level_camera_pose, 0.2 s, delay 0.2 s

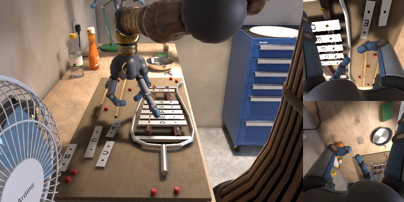R -172 190 1505, 0 100 0, 53 0 -85, 23, tips 0 -21 179, 146 0 158, 0 21 179, -144 0 159. L -74 425 846, 0 100 0, -77 0 -64, 36, tips 0 28 163, 144 0 159, 0 -27 163, -146 0 158. Base. Camera 499, 0 44 90, 100 0 0
R457547626500600500553500415023t500500500i500500500m500500500r500500500 L482606461500600500423500436036t500500500i500500500m500500500r500500500 B500500500

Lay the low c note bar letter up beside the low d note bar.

Rr498500498 L466607440500600500404500473036i502500498r501500500
